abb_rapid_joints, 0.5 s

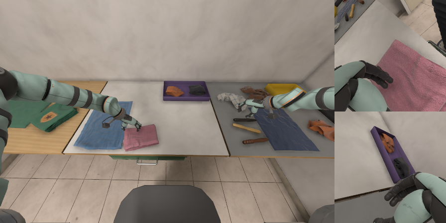R joints 109 81 -145 92 -3 19 95, 498 -415 977, 3 1 -100, 86 51 3, 32, tips 13 17 104, 17 61 105, 3 62 105. L joints 98 56 -128 97 -50 28 111, 447 204 895, -3 22 -97, -12 97 22, 62, tips 13 -2 104, 18 -76 105, 3 -76 105. Torso joints 310. Base. Head 0 45. Camera 106 -1 1437, 66 0 -75, 0 -100 0
T_ROB_R: MoveAbsJ [108.9,81.3,-145.2,91.6,-2.5,19.4,94.6], vmax, fine, tool0;
T_ROB_R: g_MoveTo 31.8;
T_ROB_R: Set_thumb [12.9,17.1,104.1];
T_ROB_R: Set_index [17.4,61.5,105.0];
T_ROB_R: Set_middle [3.4,61.6,105.2];
T_ROB_L: MoveAbsJ [98.3,55.5,-127.8,97.1,-50.4,28.2,110.8], vmax, fine, tool0;
T_ROB_L: g_MoveTo 61.7;
T_ROB_L: Set_thumb [12.6,-2.1,104.3];
T_ROB_L: Set_index [17.7,-76.4,105.4];
T_ROB_L: Set_middle [3.4,-76.4,105.2];
Set_torso [310.2];
Set_base [0.0,0.0,0.0];
Set_head [-0.1,45.1];

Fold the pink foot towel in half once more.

T_ROB_R: g_MoveTo 31.9;
T_ROB_R: Set_thumb [12.8,17.2,104.1];
T_ROB_R: Set_index [17.3,62.3,105.1];
T_ROB_R: Set_middle [3.7,61.7,105.4];
T_ROB_L: MoveAbsJ [87.3,55.7,-118.5,97.1,-44.5,17.9,111.0], vmax, fine, tool0;
T_ROB_L: g_MoveTo 61.8;
T_ROB_L: Set_thumb [12.6,-1.9,104.3];
T_ROB_L: Set_index [17.7,-76.7,105.4];
T_ROB_L: Set_middle [3.4,-76.3,105.2];
Set_base [0.1,0.1,0.0];
